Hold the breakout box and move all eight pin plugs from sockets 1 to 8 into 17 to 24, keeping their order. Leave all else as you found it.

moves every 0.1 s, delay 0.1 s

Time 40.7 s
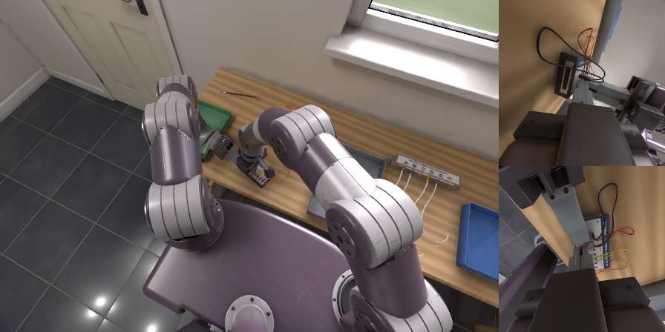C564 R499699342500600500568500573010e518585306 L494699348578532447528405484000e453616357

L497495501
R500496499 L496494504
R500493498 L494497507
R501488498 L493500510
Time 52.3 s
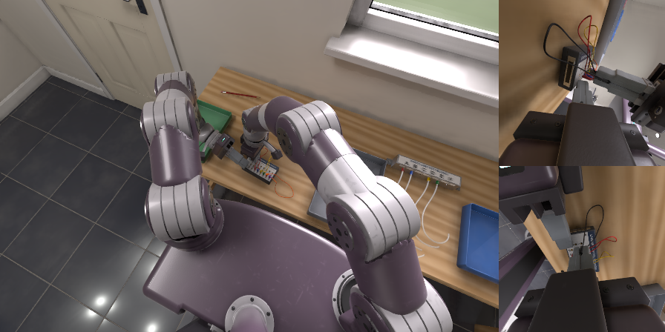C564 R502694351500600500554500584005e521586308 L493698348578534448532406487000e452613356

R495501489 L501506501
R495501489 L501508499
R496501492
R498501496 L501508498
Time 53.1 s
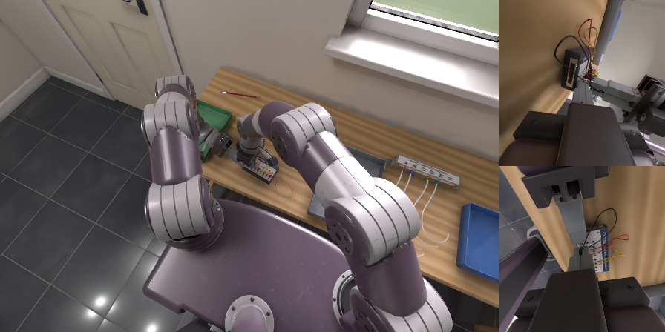C564 R499695347500600500554500584005e519585307 L493699350579532448529405486000e452616356

hold
R500501500
R500503500
R501505500
R501507500
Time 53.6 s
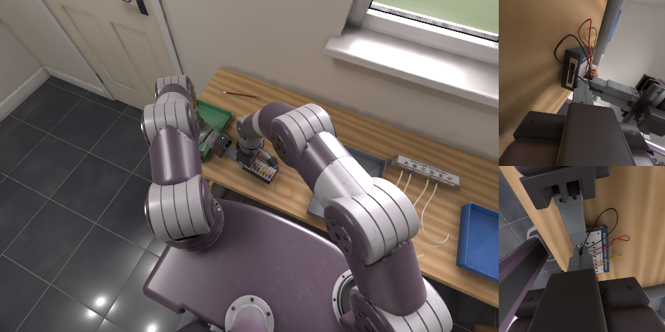C564 R498696347500600500554500584005e519586307 L493699350579532448529405486000e452616356

R501509499
R501511499
R501511499
hold
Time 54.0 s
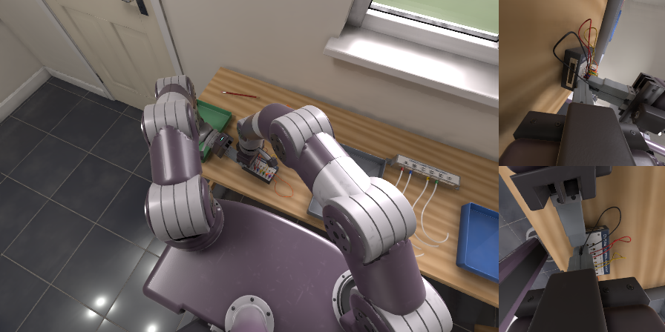C564 R498698348500600500554500584005e518587308 L493699351579532448529405486000e452617357

hold
R500503499500500501511
R500501500
R500498501
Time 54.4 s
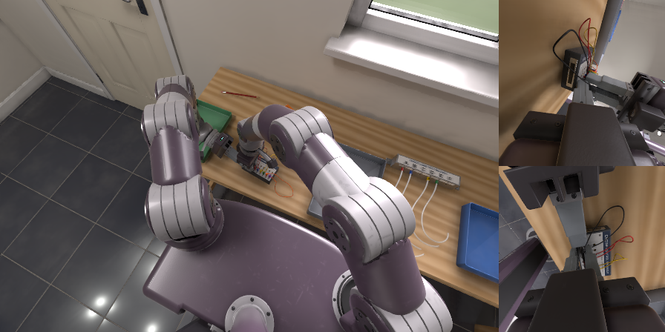C564 R498699347500600500554500584016e518588308 L493699350579532448529405486000e452616357

R501497500
R501495500
R500491500 L502507499
R500485500 L501502500
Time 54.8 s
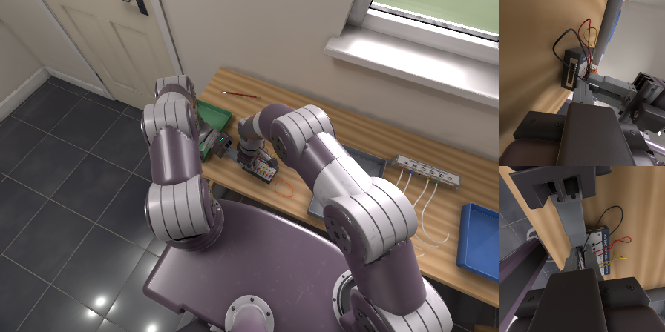C564 R498697347500600500554500584016e519587308 L493699350579532448529405486000e452616356

R501480500 L501496501
R501475500 L499487503
R501474498 L497479504
R500477497 L495479505
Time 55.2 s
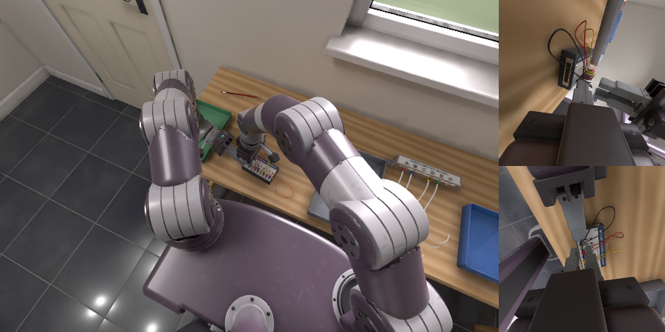C564 R499688347499600500554500584016e520580305 L492695351578534448532406486000e452612356

R500484497 L495484505500501500500
R500492499 L497492503
L499498501
hold
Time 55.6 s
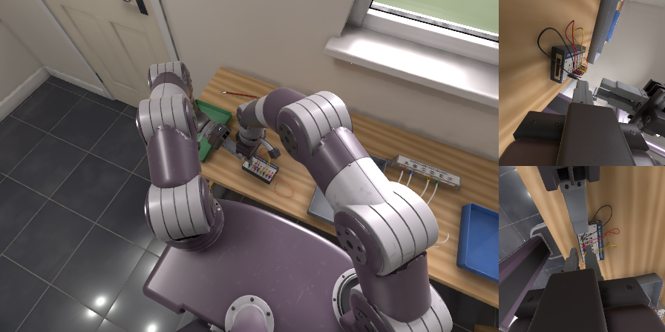C564 R498682347500600500554500584016e521575303 L491690353578535448532406486000e451607356

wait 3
R501500498 L501499498
hold
hold
R500499498
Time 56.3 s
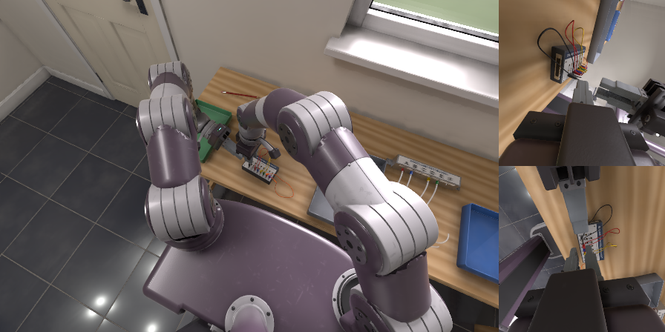C564 R499683347500600500554500584016e521575303 L491690353578534448532406486000e451607356

hold
hold
R510491489500500500534 L488492501500500500540
R519483479 L476485504500500500540
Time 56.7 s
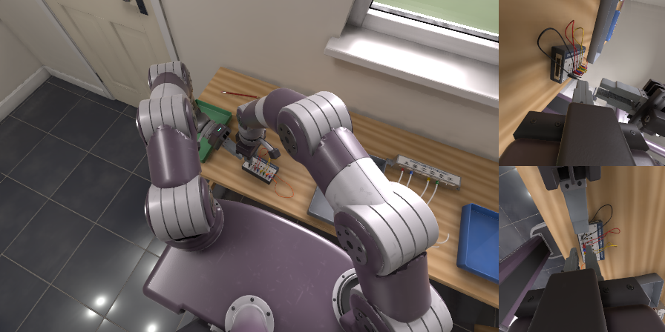C564 R499682346500600500554500584016e521575303 L490689353578534448532406486003e451607356

R522479475 L471482505500500500532
R520480476 L474483504
R513487485 L484489503
hold
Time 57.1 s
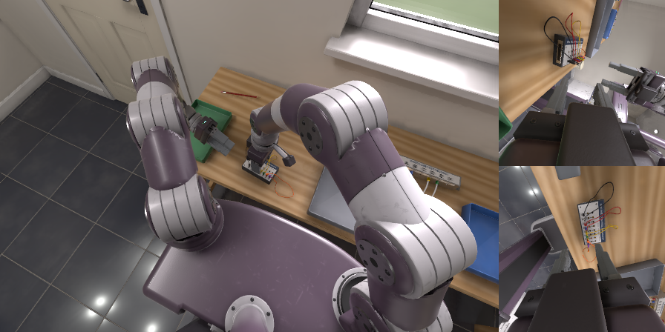C564 R507674337499600501554500584050e526563297 L479682356578534448532406486050e444603355

hold
hold
hold
hold
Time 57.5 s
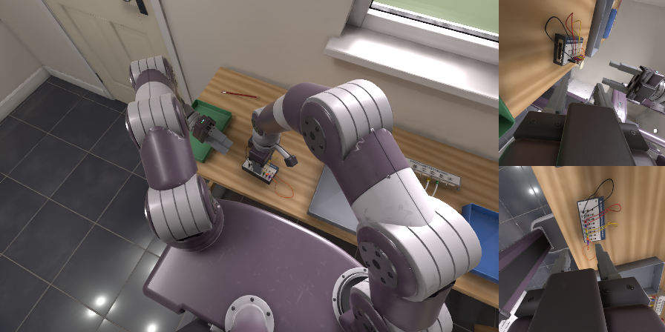C564 R508674336500600500554500584050e526562296 L478682356578534448532406486050e443602355

hold
hold
hold
hold
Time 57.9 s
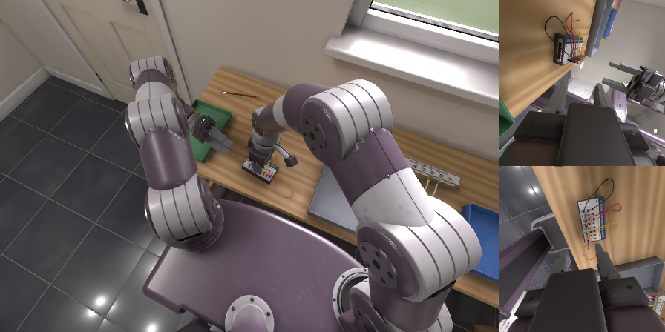C564 R508674336500600500554500584050e526562296 L478682356578534448532406486050e443602355

hold
hold
hold
hold
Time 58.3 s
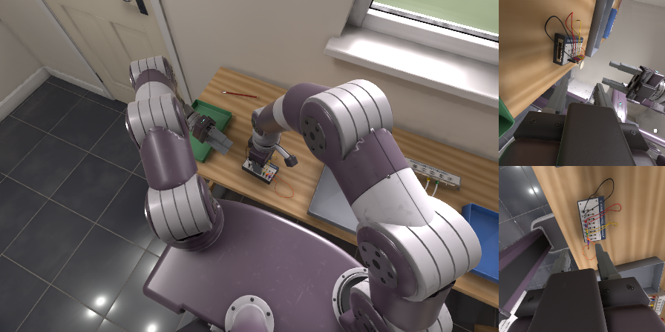C564 R508674336500600500554500584050e526562296 L478682356578534448532406486050e443602355

done
